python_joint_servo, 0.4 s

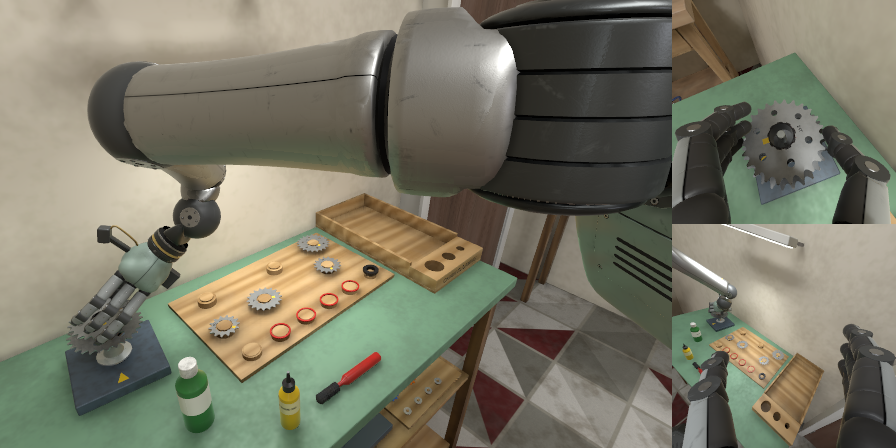R joints 40 52 -4 133 -66 2 165, 513 -112 537, 51 81 -28, 85 -43 31, 126, tips 0 -75 145, 23 74 147, 0 74 147, -23 74 147. L joints 81 53 -116 68 -82 -38 -70, 489 667 137, -9 76 -64, 99 -1 -16, 83, tips 0 55 145, 23 -45 147, 0 -46 147, -23 -56 146. Torso joints 858. Base. Camera -116 427 603, 84 -24 -49, -27 -96 2
right.servo_j([0.705, 0.901, -0.070, 2.326, -1.153, 0.027, 2.872])
right.gripper.move(0.126)
right.move_thumb(0.000, -0.075, 0.145)
right.move_index(0.023, 0.074, 0.147)
right.move_middle(0.000, 0.074, 0.147)
right.move_ring(-0.023, 0.074, 0.147)
left.servo_j([1.422, 0.931, -2.025, 1.189, -1.423, -0.659, -1.218])
left.gripper.move(0.083)
left.move_thumb(0.000, 0.055, 0.145)
left.move_index(0.023, -0.045, 0.147)
left.move_middle(0.000, -0.046, 0.147)
left.move_ring(-0.023, -0.056, 0.146)
torso.move(0.858)
base.move(0.000, 0.000, 0.000)

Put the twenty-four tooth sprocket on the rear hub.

left.servo_j([1.397, 0.904, -2.032, 1.157, -1.414, -0.665, -1.211])
left.gripper.move(0.068)
left.move_thumb(0.000, 0.048, 0.146)
left.move_middle(0.000, -0.045, 0.147)
left.move_ring(-0.023, -0.044, 0.147)
